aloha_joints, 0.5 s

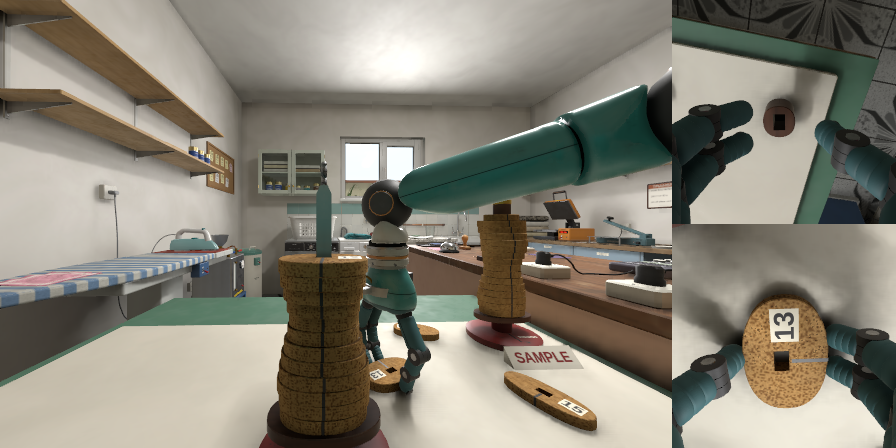R joints 105 44 -87 86 92 -76 35, 535 -84 26, 1 -1 -100, 87 49 0, 50, tips 0 -33 145, 12 34 147, -12 34 147. L joints 112 115 -108 131 93 -68 -46, 326 408 71, -1 -1 -100, -15 99 -1, 40, tips 0 29 146, 12 -28 146, -12 -28 146. Torso joints 426. Base. Head -1 0. Camera 192 -2 233, 100 -2 0, -2 -100 0
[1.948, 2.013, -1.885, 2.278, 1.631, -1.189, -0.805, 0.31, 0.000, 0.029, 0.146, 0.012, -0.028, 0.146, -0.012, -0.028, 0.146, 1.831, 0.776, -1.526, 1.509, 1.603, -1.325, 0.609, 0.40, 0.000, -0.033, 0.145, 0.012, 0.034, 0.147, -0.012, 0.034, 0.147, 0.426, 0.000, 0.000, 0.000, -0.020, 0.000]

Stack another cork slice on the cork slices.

[1.948, 2.014, -1.885, 2.278, 1.631, -1.189, -0.805, 0.32, 0.000, 0.029, 0.146, 0.012, -0.028, 0.146, -0.012, -0.028, 0.146, 1.847, 0.785, -1.513, 1.514, 1.621, -1.349, 0.601, 0.28, 0.000, -0.025, 0.143, 0.012, 0.027, 0.146, -0.012, 0.025, 0.145, 0.426, 0.000, 0.000, 0.000, -0.020, -0.001]
